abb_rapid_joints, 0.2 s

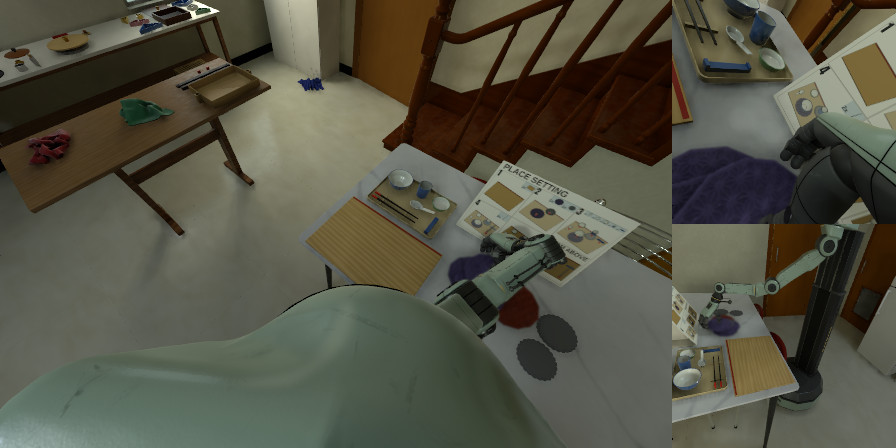R joints 42 41 45 21 -66 -56, 637 -405 51, -14 -8 -99, 98 14 -15, 76, tips 19 8 148, 27 104 150, 5 103 150, -16 104 145. Torso joints 695. Base. Camera 97 21 891, 51 17 -84, 31 -95 0
MoveAbsJ [41.8,41.2,44.9,21.0,-66.4,-56.4], vmax, fine, tool0;
g_MoveTo 76.1;
Set_thumb [19.3,8.4,148.4];
Set_index [27.2,103.9,149.9];
Set_middle [5.3,103.3,149.8];
Set_ring [-16.0,104.1,145.4];
Set_torso [694.6];
Set_base [0.0,0.0,0.0];

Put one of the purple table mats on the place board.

MoveAbsJ [42.8,39.0,48.9,21.1,-68.4,-56.7], vmax, fine, tool0;
g_MoveTo 76.2;
Set_thumb [19.8,8.4,149.0];
Set_index [27.1,104.0,150.2];
Set_middle [5.3,103.5,149.8];
Set_ring [-16.1,104.6,145.4];
